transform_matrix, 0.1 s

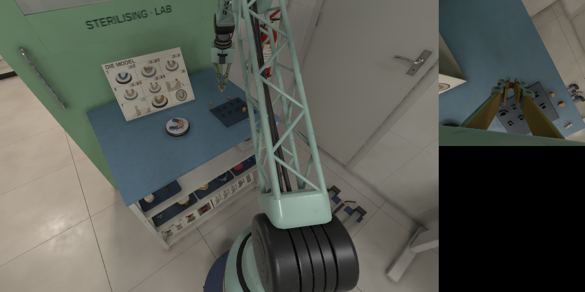R 881 -457 83, 2 0 -100, -64 -77 -1, 14. Base. Camera 42 165 761, 52 -37 -77, -58 -81 0
matrix: 0.772 -0.635 0.015 0.881 -0.635 -0.772 -0.002 -0.457 0.013 -0.008 -1.000 0.083; gripper: 0.014
base: 0.000 0.000 0.000

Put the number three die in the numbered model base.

matrix: 0.883 -0.469 0.003 0.868 -0.469 -0.883 -0.002 -0.413 0.004 0.000 -1.000 0.100; gripper: 0.008
